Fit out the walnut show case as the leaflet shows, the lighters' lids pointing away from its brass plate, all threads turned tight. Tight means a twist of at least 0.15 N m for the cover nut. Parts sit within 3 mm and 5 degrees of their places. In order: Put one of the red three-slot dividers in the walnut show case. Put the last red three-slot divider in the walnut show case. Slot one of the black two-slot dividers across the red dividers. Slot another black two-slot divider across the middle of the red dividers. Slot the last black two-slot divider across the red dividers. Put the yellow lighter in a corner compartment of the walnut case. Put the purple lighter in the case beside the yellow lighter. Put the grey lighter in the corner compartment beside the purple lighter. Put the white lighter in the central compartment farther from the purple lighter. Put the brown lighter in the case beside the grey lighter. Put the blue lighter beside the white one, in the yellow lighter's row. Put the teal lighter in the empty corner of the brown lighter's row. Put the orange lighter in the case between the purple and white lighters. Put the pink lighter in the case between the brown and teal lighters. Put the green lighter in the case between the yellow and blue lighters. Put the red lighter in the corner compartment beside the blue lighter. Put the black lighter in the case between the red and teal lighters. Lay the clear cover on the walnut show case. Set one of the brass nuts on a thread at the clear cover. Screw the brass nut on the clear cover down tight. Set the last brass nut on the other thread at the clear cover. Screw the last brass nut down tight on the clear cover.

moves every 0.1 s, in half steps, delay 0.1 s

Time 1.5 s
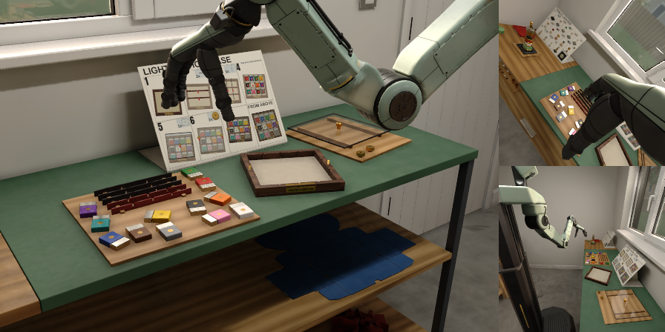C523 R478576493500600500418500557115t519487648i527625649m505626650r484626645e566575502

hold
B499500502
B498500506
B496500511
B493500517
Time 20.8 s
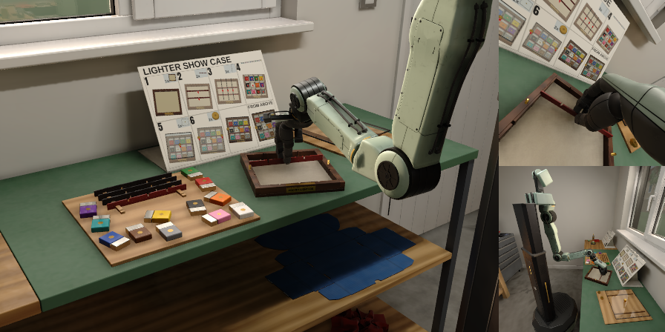C523 R527647605501599510484490598000t519548649i531565650m508566649r486552568e578609496

R500502500
R500502500
hold
hold
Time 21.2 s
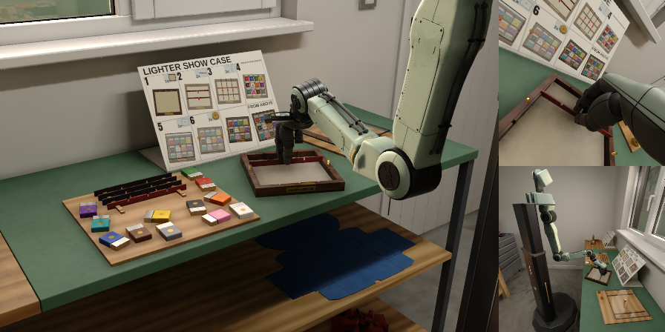C523 R527647605500599510484490598000t519548649i531565650m508566649r486552568e578609496

R500504500498500500500
R502508502
R502510502498500502500
R500508500
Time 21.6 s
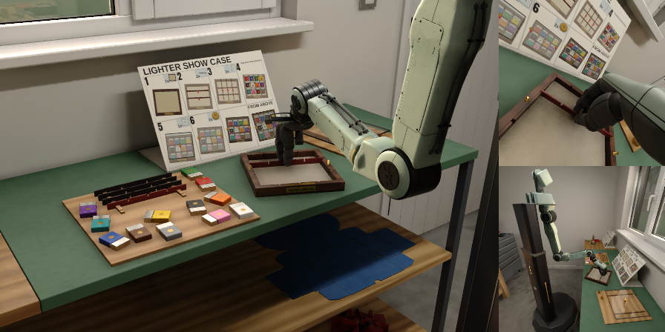C523 R528649605499600509484491598000t519548649i531565650m508566649r486552568e578609497

R500508500
R500508500t501508497i499495498m500496498
Rt500503499i500498499m500499499
R500502500t500499500i500501500m500501500
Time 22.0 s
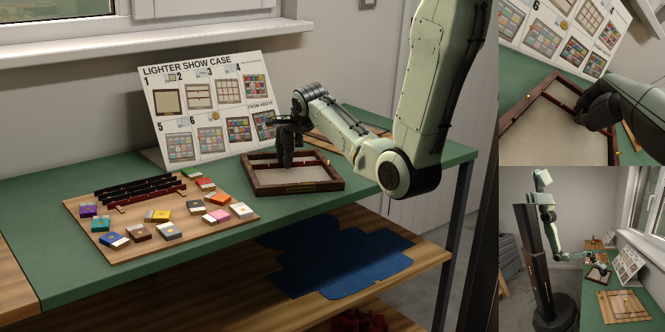C523 R528650605499600509484491598000t519547648i531565650m508566649r486552568e578609496

hold
Rt500499500i500501500m500501500
Rt500499500i500501500m500501500
Rt500497500i500503500m500503500
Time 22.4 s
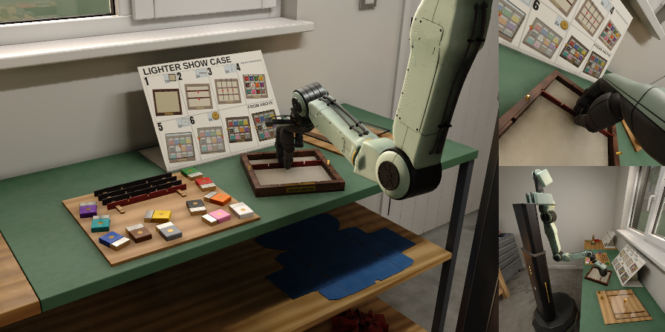C523 R528650605499600509484491598002t519546649i531567650m508568650r486552568e578609496

Rt500495500i500504500m500504500
Rm500503500
Rt500495500m500501500
Rm500499500
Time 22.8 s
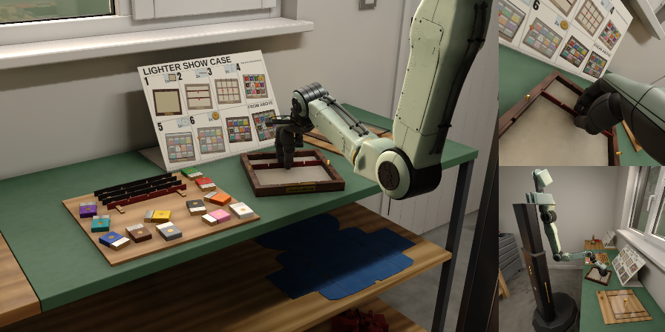C523 R528650605499600509484491598009t519543648i531570650m508571650r486552568e578609496

hold
hold
R496470496t501498501
R485442490500498500500t501499501
R450438471500492500500t501501500r500498505
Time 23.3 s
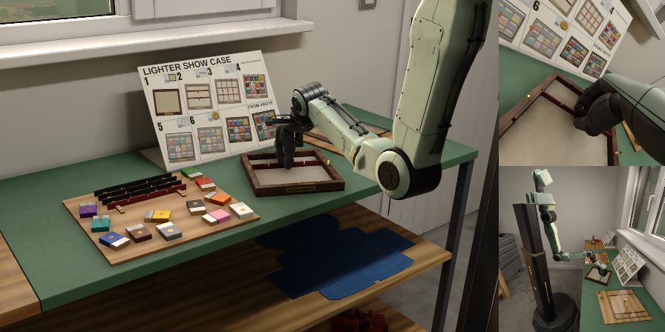C523 R527646605499600509484491598011t519540649i531571650m508570649r486552568e578609497

R412450450500488500500m500501500r500499506
R390468438500486500500i499500500r500499506
R384484437498484500500r500499506
R384492435498482500500r500498505
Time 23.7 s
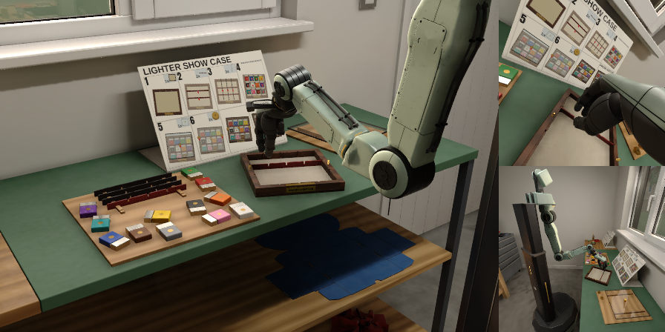C523 R508637594498600510475490596010t520541648i531571650m508571649r486551574e573608498

R384494435498482500500r500498505
R384498435498484500500
R382500435498484502500
R382504433498482502500
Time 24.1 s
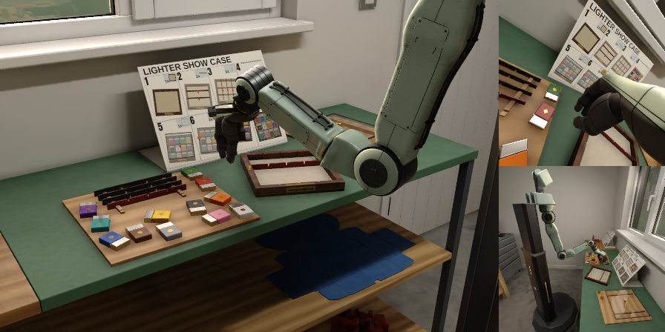C523 R482636579498600509464491593010t520541648i530571650m508571650r486548579e564606500

R384504435498482502500
R384506435498484502500
R386510437498484502500
R397514441500484500500
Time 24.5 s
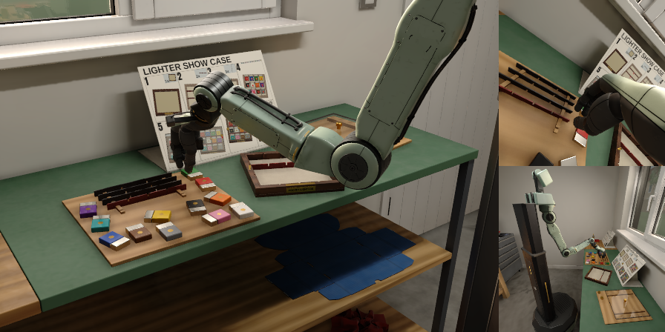C523 R456637565497600508452492587010t520541648i530571650m508571650r486548580e550602500

R412516450500486502500
R444524468498492502500
R477528489
R496520500
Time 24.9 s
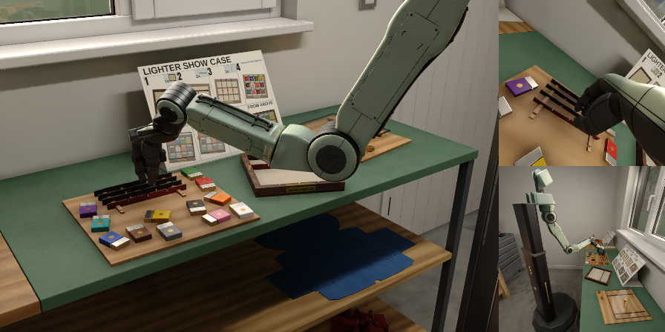C523 R440643556497600507445492583010t520541648i530571650m508571650r486548580e543599500

hold
hold
hold
R502514498500498502500
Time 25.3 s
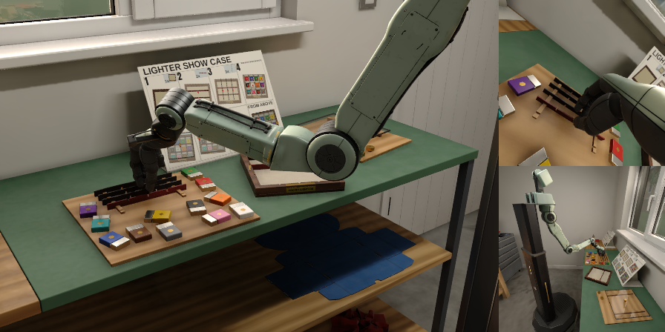C523 R440643556496600507445492583010t520541648i530571650m508571650r486548580e543600500

R502526498
R502528500
R500518500
R500514500
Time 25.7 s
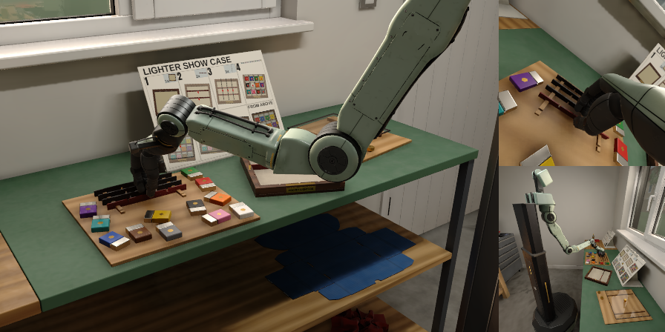C523 R440648556495600507445492583010t520541648i530571650m508571650r486548580e544600500

R500508500
hold
R500502500
Rt500501500i500498500m500500501
